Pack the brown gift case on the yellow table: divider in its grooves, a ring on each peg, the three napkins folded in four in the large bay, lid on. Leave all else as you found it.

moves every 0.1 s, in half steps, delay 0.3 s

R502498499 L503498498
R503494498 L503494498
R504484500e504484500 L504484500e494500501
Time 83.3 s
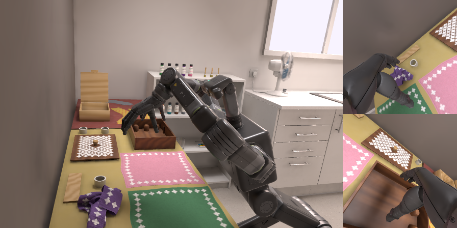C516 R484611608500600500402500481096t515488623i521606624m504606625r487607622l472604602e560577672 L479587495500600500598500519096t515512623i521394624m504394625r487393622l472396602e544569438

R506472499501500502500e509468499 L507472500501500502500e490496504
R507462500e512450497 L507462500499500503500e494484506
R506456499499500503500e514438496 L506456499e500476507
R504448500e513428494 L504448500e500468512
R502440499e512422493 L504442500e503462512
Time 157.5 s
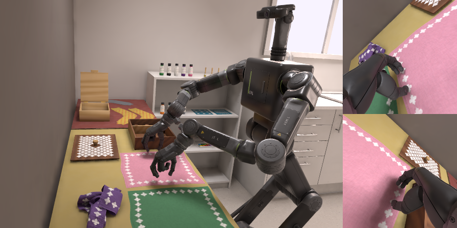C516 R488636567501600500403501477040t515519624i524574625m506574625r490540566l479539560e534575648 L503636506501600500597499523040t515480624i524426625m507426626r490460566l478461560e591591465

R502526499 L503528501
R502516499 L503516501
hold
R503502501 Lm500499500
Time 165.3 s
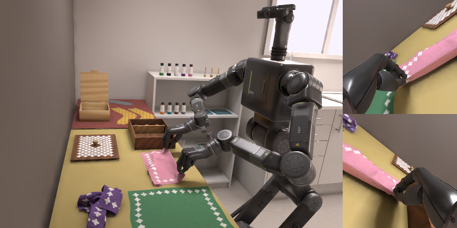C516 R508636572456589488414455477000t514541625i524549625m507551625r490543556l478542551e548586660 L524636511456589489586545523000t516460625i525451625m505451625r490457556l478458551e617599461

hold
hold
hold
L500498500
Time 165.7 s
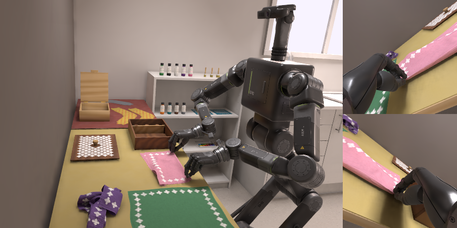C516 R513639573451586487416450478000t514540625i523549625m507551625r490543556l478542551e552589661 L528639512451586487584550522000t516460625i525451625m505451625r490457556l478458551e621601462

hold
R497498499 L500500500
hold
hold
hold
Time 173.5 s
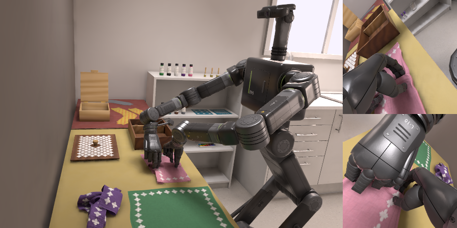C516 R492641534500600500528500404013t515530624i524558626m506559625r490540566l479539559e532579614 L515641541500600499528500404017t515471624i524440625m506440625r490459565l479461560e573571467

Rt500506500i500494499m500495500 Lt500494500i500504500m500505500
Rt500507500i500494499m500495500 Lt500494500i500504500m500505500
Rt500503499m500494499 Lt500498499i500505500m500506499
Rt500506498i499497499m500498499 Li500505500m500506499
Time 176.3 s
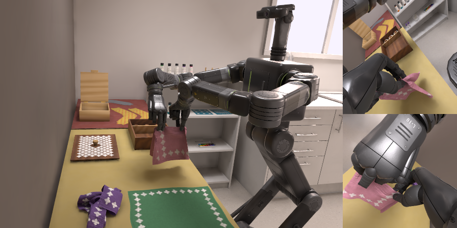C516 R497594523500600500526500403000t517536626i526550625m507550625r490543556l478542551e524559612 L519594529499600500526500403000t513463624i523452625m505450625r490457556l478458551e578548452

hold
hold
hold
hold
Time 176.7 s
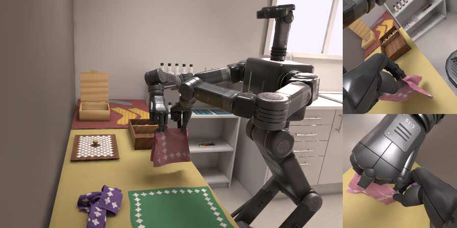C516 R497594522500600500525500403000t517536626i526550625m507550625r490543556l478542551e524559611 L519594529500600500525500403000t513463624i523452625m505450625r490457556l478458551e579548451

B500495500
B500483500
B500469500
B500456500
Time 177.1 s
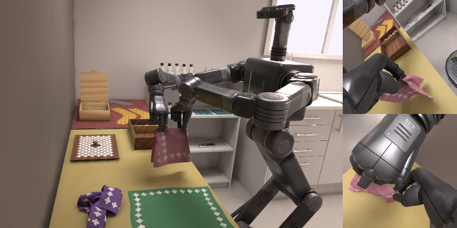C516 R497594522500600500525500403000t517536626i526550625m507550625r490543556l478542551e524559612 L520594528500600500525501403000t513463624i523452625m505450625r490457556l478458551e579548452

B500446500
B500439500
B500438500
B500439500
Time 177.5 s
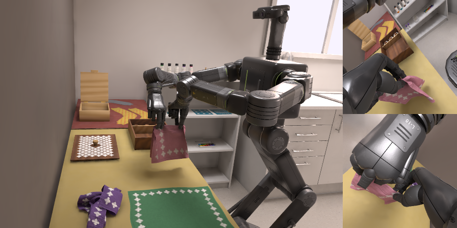C516 R492594538500600500525500403000t517536626i526550625m507550625r490543556l478542551e520559628 L515594544500600500525500403000t513463624i523452625m505450625r490457556l478458551e574548468

B500444500
B500453500
B500465499
B500478499
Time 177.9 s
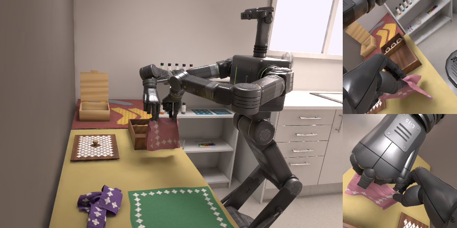C516 R486594563500600500525500403000t517536626i526550625m507550625r490543556l478542551e513559652 L509594569500600500525500403000t513463624i523452625m505450625r490457556l478458551e568548491

hold
hold
hold
hold
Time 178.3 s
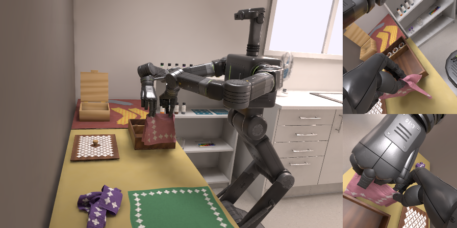C516 R483594574500600500525500403000t517536626i526550625m507550625r490543556l478542551e511559662 L506594580500600500525500403000t513463624i523452625m505450625r490457556l478458551e566548501

hold
hold
hold
hold
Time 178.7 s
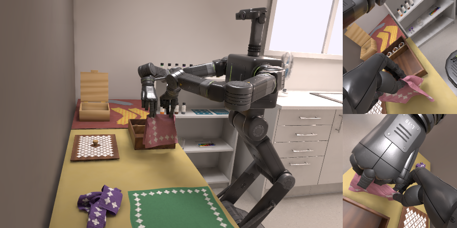C516 R484594572500600500525500403000t517536626i526550625m507550625r490543556l478542551e511559661 L506594578500600500525500403000t513463624i523452625m505450625r490457556l478458551e566548501

hold
R503498501 L503498501
hold
hold
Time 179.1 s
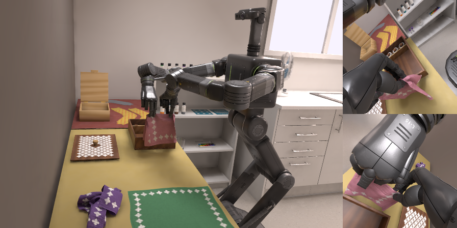C516 R483594572500600500525500403000t517536626i526550625m507550625r490543556l478542551e511559662 L506594578500600500525500403000t513463624i523452625m505450625r490457556l478458551e565548501

hold
hold
hold
hold
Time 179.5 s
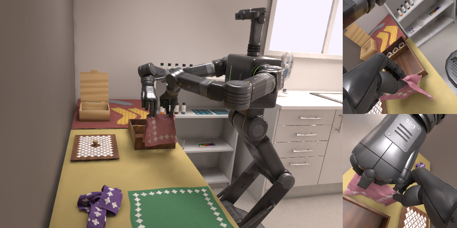C516 R484594572500600500525500403000t517536626i526550625m507550625r490543556l478542551e511559662 L506594578500600500525500403000t513463624i523452625m505450625r490457556l478458551e566548501

hold
hold
hold
hold
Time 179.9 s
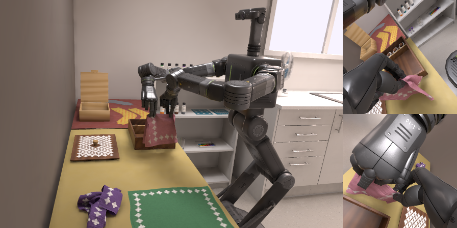C516 R484594572500600500525500403000t517536626i526550625m507550625r490543556l478542551e511559662 L506594578500600500525500403000t513463624i523452625m505450625r490457556l478458551e566548501

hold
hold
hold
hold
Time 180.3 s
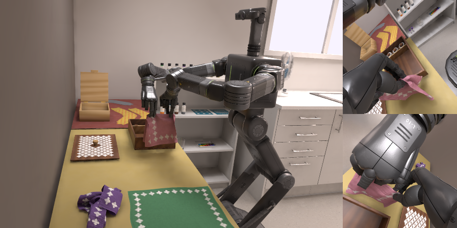C516 R484594572500600500525500403000t517536626i526550625m507550625r490543556l478542551e511559662 L506594578500600500525500403000t513463624i523452625m505450625r490457556l478458551e566548501

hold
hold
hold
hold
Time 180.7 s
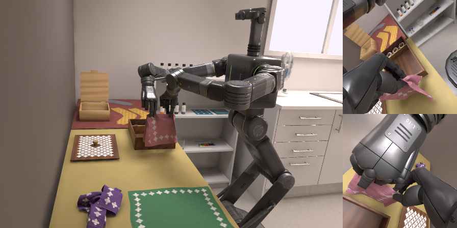C516 R484594572500600500525500403000t517536626i526550625m507550625r490543556l478542551e511559662 L506594578500600500525500403000t513463624i523452625m505450625r490457556l478458551e566548501

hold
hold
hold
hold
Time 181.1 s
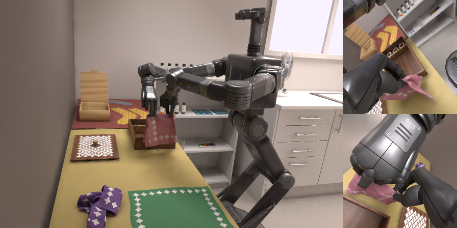C516 R484594572500600500525500403000t517536626i526550625m507550625r490543556l478542551e511559662 L506594578500600500525500403000t513463624i523452625m505450625r490457556l478458551e566548501

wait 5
R494502529 L494504529
R488508557 L489510556
R483516576 L485518575
R481526577 L483526576
R483536571 L484538570
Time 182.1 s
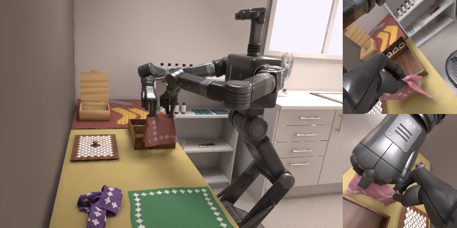C516 R483595575500600500525500403000t517536626i526550625m507550625r490543556l478542551e511560665 L506594581500600500525500403000t513463624i523452625m505450625r490457556l478458551e563548504

R486548565 L488550564e464520548
R485552560 L488554561
R485554560 L488554561
R486554562 L488556561
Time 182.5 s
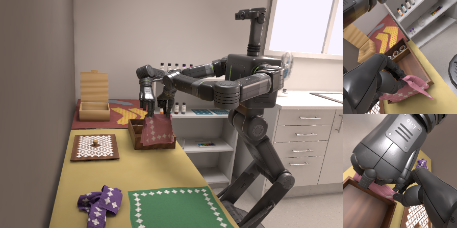C516 R479601588500600500525500403000t517536626i526550625m507550625r490543556l478542551e512565676 L502600594500600500525500403000t513463624i523452625m505450625r490457556l478458551e555552513

R486552562 L486556562
R485552560 L488556561
R485554560 L486556562
R486554558e513514529 L489556558
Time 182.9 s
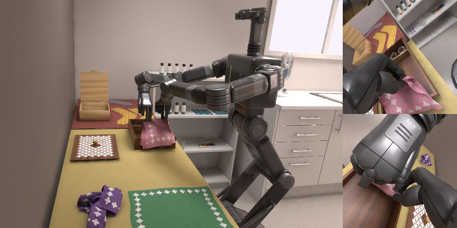C516 R477611600500600500525500403000t517536626i526550625m507550625r490543556l478542551e515570684 L499611606500600500525500403000t513463624i523452625m505450625r490457556l478458551e550557522

R488556557e511512526 L489556558
R487556555 L488558557
R487556552 L488558557
R489552547 L491556550e489528563
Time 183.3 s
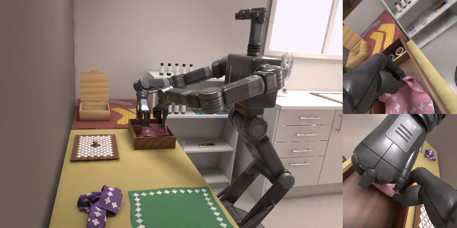C516 R474622611500600500525500403000t517536626i526550625m507550625r490543556l478542551e518573690 L496622617500600500525500403000t513463624i523452625m505450625r490457556l478458551e546564533

R492548540 L495550541
R496530524 L497532525
hold
hold
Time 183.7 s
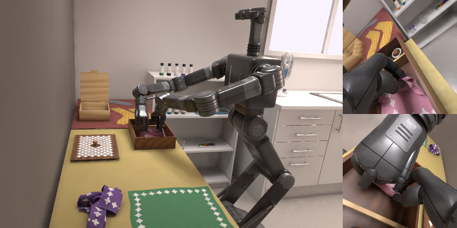C516 R471633621500600500525500403000t517536626i526550625m507550625r490543556l478542551e520577693 L494633627500600500525500403000t513463624i523452625m505450625r490457556l478458551e544569545

hold
hold
Rt500520493i496492497m499494497l500500501 Lt504485494i498505498m501507496r500500501l500500501
Rt499510496i498500499m499502499r500498504l501498502 Lt503494498i500497500m501499499r500502503l501501503
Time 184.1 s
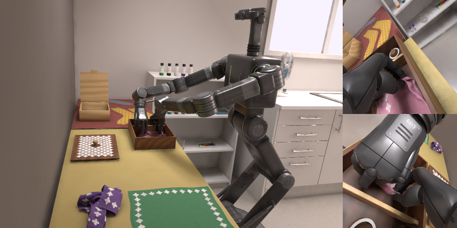C516 R470636623500600500525500403000t517536626i526550626m507550625r490543556l478542551e521578693 L493636629500600500525500403000t513463624i523452625m505450625r490457556l478458551e544570546

Rt498498498i498509500m499511500r500497508l501498505 Lt502503500i500489501m501490500r500502505l501502507
Rt498494499i499512500m499513501r500499505l501498507 Lt502507500i501486501m500487500r500502508l500501505
Rt499491500i499513500m500511501r500500503l500499506 Lt501509501i500488501m500488501l500501502
Rt500495501i499506500m500505501r500500502 Lt500505501i500494500m500494501r500500504l500500502
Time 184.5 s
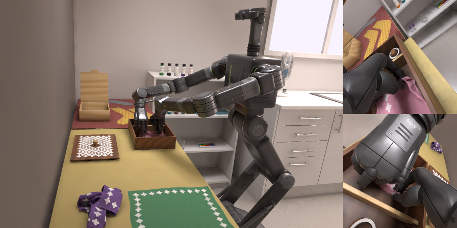C516 R470636624500600500525500403000t517537625i525552626m507552624r490542558l479540552e520578693 L493636629500600500525500403000t514462624i523450625m507448625r490459558l479459553e544570546

Ri500501500m500501500r500499503
Ri500499500r500500502
R502480499r500500502 L502480499m499499500l500500501
R502448499r500500501 L502446499
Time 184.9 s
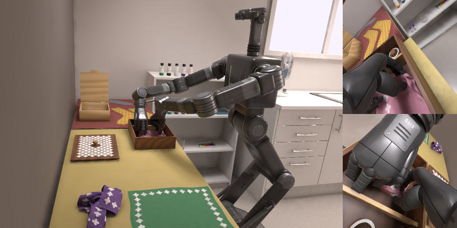C516 R470636623500600500525500403019t515530625i523564626m506564626r490541564l479539559e520577693 L493636629500600500525500403019t515470625i523437626m507436625r490460565l478461558e544570546

R503418498500502500500 L500416493500496500500
R504404495500508500500 L502402480500490500500m500501500e490442464
R507416489500522500500 L503418451500476500500l501501501
R508442483500540500500 L502444419500460500500
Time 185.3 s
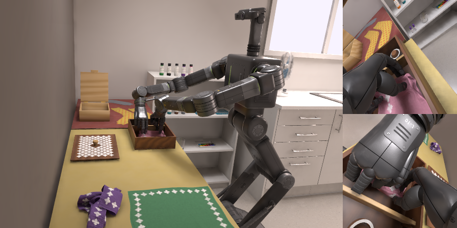C516 R470630623500600500525500403019t515530625i524563626m506564625r490540566l479539559e520575695 L493630630500600500525500403020t515470625i523436625m506435626r490460566l478460559e543566544

R514472477500556500500 L500474390499446498500
R514488473500566500500e513498532 L501490375499438498500
R516496472500570500500 L502496370500432500500
R514496470500572500500 L502498370500432500500
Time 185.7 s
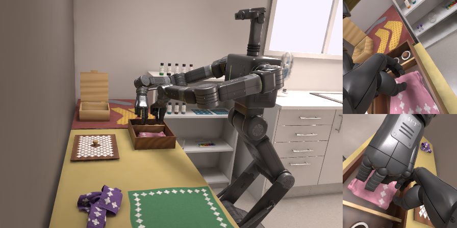C516 R471617621500600500507500400018t515530625i524563626m506563625r490540566l479539559e520571701 L493617619499600500543500410019t515470625i523436625m506436626r490460566l479461560e546557529

R514498470499572498500 L500498369502432499500
R514498470499572498500 L500500369502432499500e559500431
R516498472500572500500 L500500369500432500500
R514498470500574500500 L500498369499430498500
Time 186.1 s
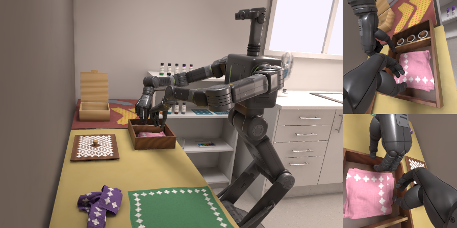C516 R474616616500600501461500408018t515530625i524563626m506563625r490540566l479539559e522572704 L493616593500600500578500438019t515470625i523436625m506436626r490460566l479461560e557556512

R513496471500572500500 L500498369499430498500
R513498471500572500500 L501498368499432498500
R512498474501566502500 L501498380498438501500e541494468
R511498479501556502500 L501498401500448500500
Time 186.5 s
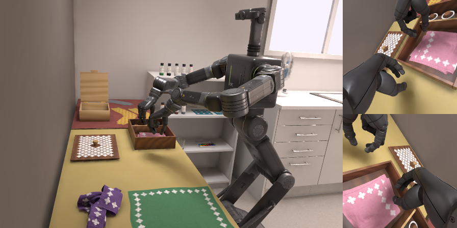C516 R476616610501600500423501436018t515530625i524563626m506563625r490540566l479539559e522577698 L493616568500600500598500479019t515470625i523436625m506436626r490460566l479461560e568557501

R507496489500538500500 L501498436500464500500
R504498495 L500498469
L501498495497496499500
hold
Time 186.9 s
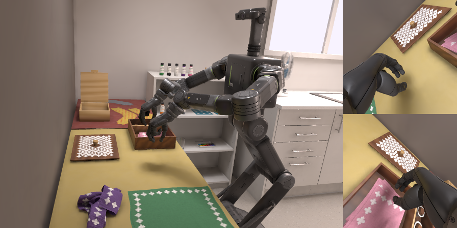C516 R478616605500600500404500473018t515530625i524563626m506563625r490540566l479539559e521581688 L493616546500600501598500518019t515470625i523436625m506436626r490460566l479461560e575556496

hold
hold
hold
R502498503 L502496503
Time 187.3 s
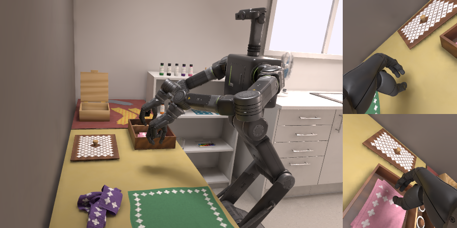C516 R478616605501600500403501477018t515530625i524563626m506563625r490540566l479539559e521581687 L493616543501600500597499523019t515470625i523436625m506436626r490460566l479461560e575556496

hold
hold
R503498501 L502498503
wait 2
L503498501
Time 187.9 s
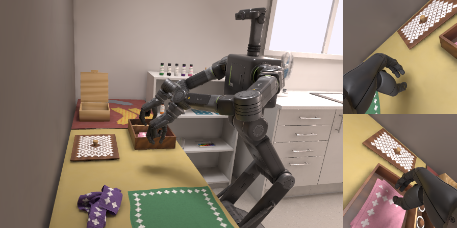C516 R478616605501600500403501477018t515530625i524563626m506563625r490540566l479539559e521581687 L493616544501600500597499523019t515470625i523436625m506436626r490460566l479461560e575556496

B500504500
B500510500
B500518500
B500526500
B500534500
B500541500
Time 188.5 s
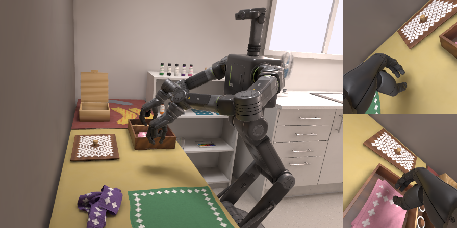C516 R479616604501600500403501477018t515530625i524563626m506563625r490540566l479539559e522581684 L493616542501600499597499522019t515470625i523436625m506436626r490460566l479461560e576556493

B500547500
B500552500
B500556499
B500561499
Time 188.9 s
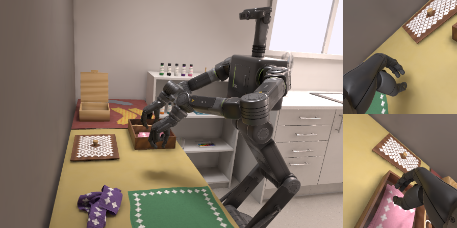C516 R483616589501600500403501477018t515530625i524563626m506563625r490540566l479539559e526581668 L497616528501600500597499523019t515470625i523436625m506436626r490460566l479461560e580556477

B500564500
B500567500
B500569500
B499570500
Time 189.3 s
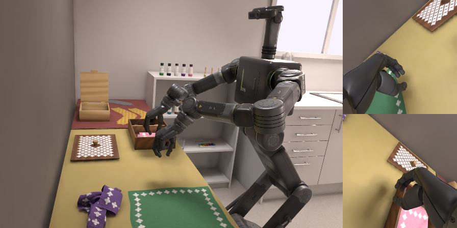C516 R489616567501600500403501477018t515530625i524563626m506563625r490540566l479539559e532581645 L503616505501600500597499522019t515470625i523436625m506436626r490460566l479461560e586556454

B499569500
B500568500
B500567500
B500564500
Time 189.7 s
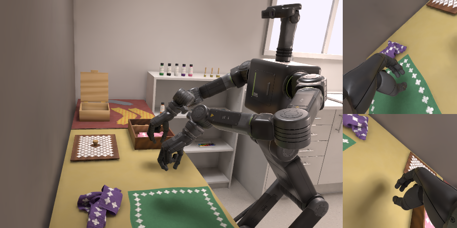C516 R496616539501600500403501477018t515530625i524563626m506563625r490540566l479539559e540581617 L510616477501600500597499522019t515470625i523436625m506436626r490460566l479461560e593556426

B500560499
B500556500
B500551500
B500545500
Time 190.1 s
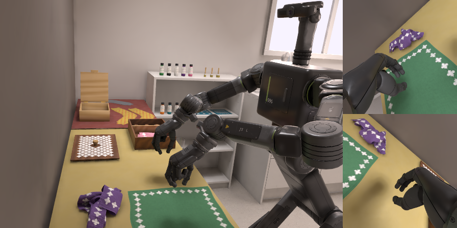C516 R503616512501600500403501477018t515530625i524563626m506563625r490540566l479539559e547581592 L517616451501600500597499522019t515470625i523436625m506436626r490460566l479461560e600556400

B500539499
B500532500
B500524500
B500517500
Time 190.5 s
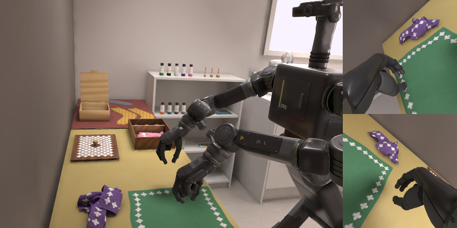C516 R508616493501600500403501477018t515530625i524563626m506563625r490540566l479539559e552581574 L523616431501600500597499522019t515470625i523436625m506436626r490460566l479461560e605556382

B500509500
hold
hold
hold
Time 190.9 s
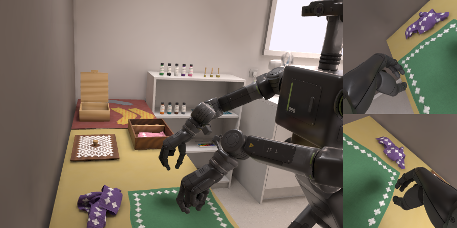C516 R511616484501600500403501477018t515530625i524563626m506563625r490540566l479539559e554581566 L525616422501600500598499522019t515470625i523436625m506436626r490460566l479461560e606556375

hold
hold
hold
hold
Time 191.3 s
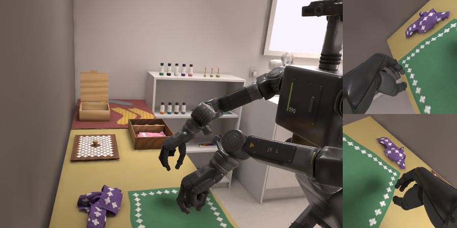C516 R511616484501600500403501477018t515530625i524563626m506563625r490540566l479539559e553581566 L525616423501600500598499522019t515470625i523436625m506436626r490460566l479461560e607556375

hold
R501520502t500498500i500502500m500502500 L501520502t500502500i500498500m500498500
R501546502t500493500i500507500m500508500 L501546502t500507500i500492500m500492500
R500574500t500490500i500510500m500510500 L502572499t500510500i500490500m500490500
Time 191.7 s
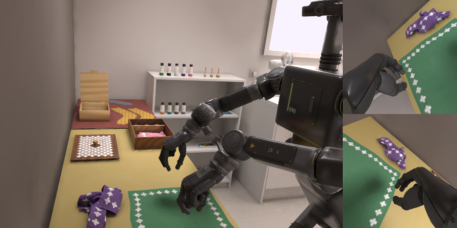C516 R511616484501600500403501477018t515530625i524563626m506563625r490540566l479539559e553581566 L525616422501600500597499522019t515470625i523436625m506436626r490460566l479461560e607556375

R500580500m500508500 L501580497
R500576500 L502574499500498500500
R500556500 L503556501e497524511
R500530500 L501528502e497510507
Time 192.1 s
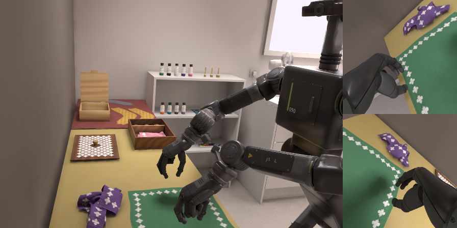C516 R510628484501600500403501477037t515521625i524573626m506573625r490540566l479539559e557586566 L525628422501600500597499522037t515479625i523427625m506427626r490460566l479461560e607562376

hold
hold
hold
hold
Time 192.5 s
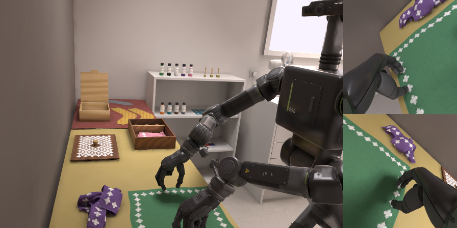C516 R510636484501600500403501477039t515520625i524574626m506574625r490540566l479539559e559589565 L525636422501600500597499523040t515480625i523426625m506426626r490460566l479461560e607565378

R503510505 L504510502
R504522507 L505522504
R507530507500498500500 L508530505
R505524504 L505526504
R502516503 L504516502
